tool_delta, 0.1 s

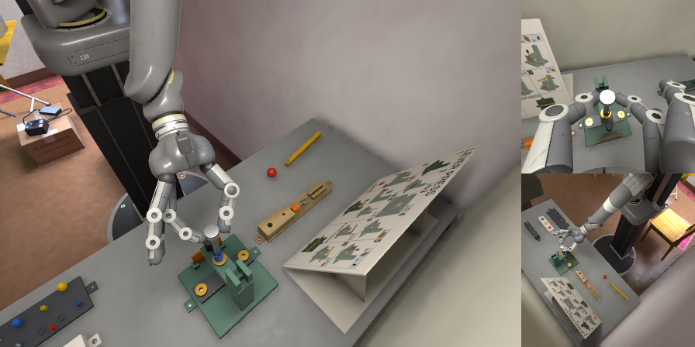R -91 434 240, 36 59 -72, -90 0 -44, 22, tips 0 -25 175, 30 95 176, 0 21 177, -30 94 176. Camera 667, 0 76 64, 100 0 0

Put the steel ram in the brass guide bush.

R492501505500500500485t500508497i500500500m500488496r500500500
